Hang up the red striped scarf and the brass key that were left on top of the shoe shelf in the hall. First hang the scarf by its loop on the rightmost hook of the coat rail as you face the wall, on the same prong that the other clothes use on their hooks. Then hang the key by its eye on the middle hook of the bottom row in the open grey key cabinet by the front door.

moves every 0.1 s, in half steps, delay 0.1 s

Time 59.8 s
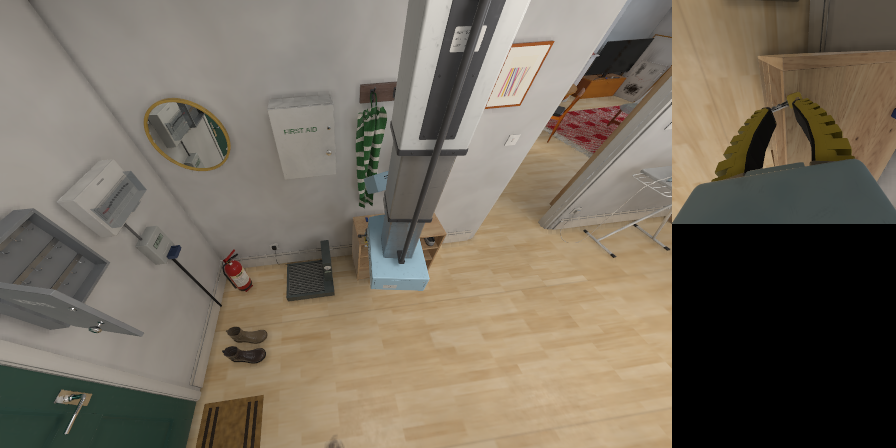C547 R551867540492596527467471590027e586805474

R506496483532500516500e530530409
R504494482532500516500e524528410
R506494485531500513500e514532413
R505494489525500511500e509524435
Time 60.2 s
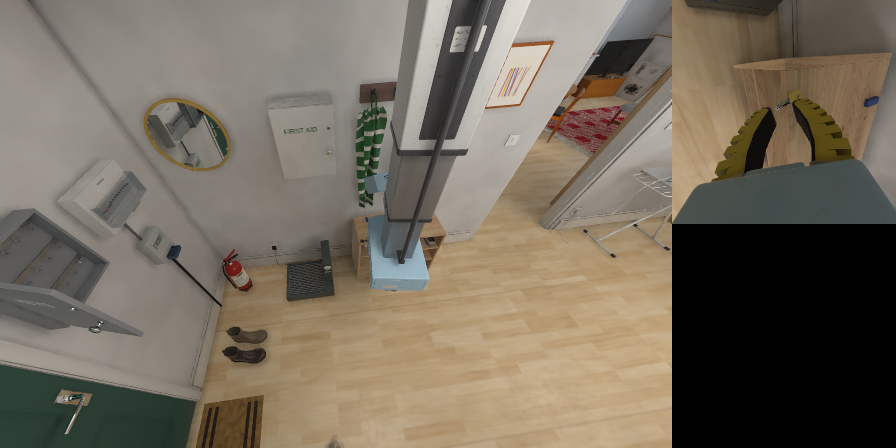C547 R552865536483585550471447580027e592812455

R501496492517500508500e507514458
hold
hold
hold
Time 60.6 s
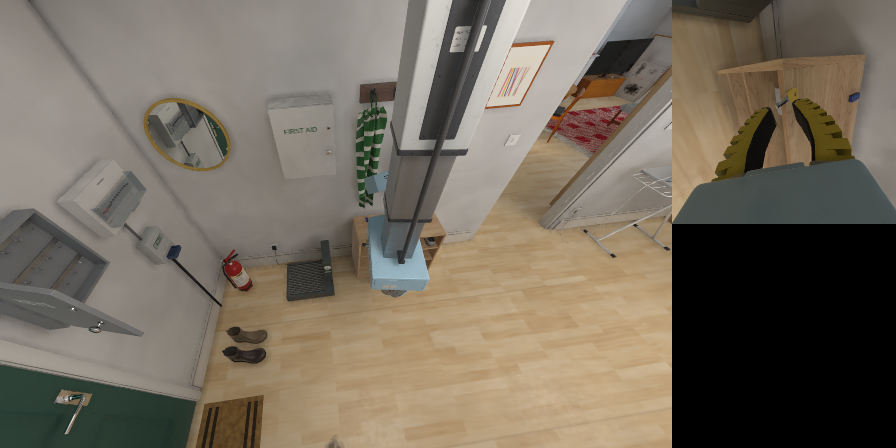C547 R552864535478577560474436572027e594815445

hold
hold
R500502500506500501500
R500504500510502501500
R500510498518504504500
